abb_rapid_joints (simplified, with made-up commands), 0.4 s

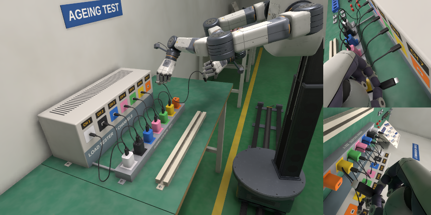R joints 75 6 -107 116 -2 -80 23, 463 133 203, 88 -14 -45, 15 99 0, 0, tips 17 37 107, 19 51 108, 7 45 63, -10 43 56, -22 42 50. L joints 78 16 -90 71 45 -99 131, 671 138 153, 17 -6 -98, -30 -96 0, 0, tips 17 -37 107, 19 -51 108, 7 -45 63, -10 -43 56, -22 -42 51. Torso joints 757. Base. Camera 484 1188 608, 16 -86 -49, -99 -14 -7
T_ROB_R: MoveAbsJ [74.8,5.6,-107.2,116.2,-2.2,-80.5,23.0], v10, fine, tool0;
T_ROB_R: g_MoveTo 0.0;
T_ROB_R: Set_thumb [17.2,36.9,106.9];
T_ROB_R: Set_index [19.2,50.6,108.5];
T_ROB_R: Set_middle [6.5,45.2,62.6];
T_ROB_R: Set_ring [-9.9,43.5,55.9];
T_ROB_R: Set_little [-22.0,42.3,50.3];
T_ROB_L: MoveAbsJ [77.7,16.4,-90.3,70.7,45.2,-98.5,130.9], v10, fine, tool0;
T_ROB_L: g_MoveTo 0.0;
T_ROB_L: Set_thumb [16.9,-36.9,106.9];
T_ROB_L: Set_index [19.2,-50.8,108.2];
T_ROB_L: Set_middle [6.6,-44.8,62.5];
T_ROB_L: Set_ring [-10.4,-43.4,55.9];
T_ROB_L: Set_little [-22.4,-42.4,50.9];
Set_torso [757.4];
Set_base [0.0,0.0,0.0];

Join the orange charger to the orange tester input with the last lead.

T_ROB_R: MoveAbsJ [71.4,1.5,-116.4,102.1,-21.9,-78.6,25.1], v150, fine, tool0;
T_ROB_R: Set_thumb [19.4,48.9,100.7];
T_ROB_R: Set_index [21.8,38.7,100.3];
T_ROB_R: Set_middle [6.5,45.3,62.7];
T_ROB_R: Set_ring [-10.2,43.9,55.2];
T_ROB_R: Set_little [-22.2,42.3,50.6];
T_ROB_L: MoveAbsJ [76.3,15.2,-92.1,68.1,44.7,-95.8,131.9], v60, fine, tool0;
T_ROB_L: Set_thumb [19.0,-49.1,99.8];
T_ROB_L: Set_index [22.2,-39.2,99.6];
T_ROB_L: Set_middle [6.6,-45.4,62.2];
T_ROB_L: Set_ring [-10.3,-43.1,55.1];
T_ROB_L: Set_little [-22.1,-42.4,50.9];
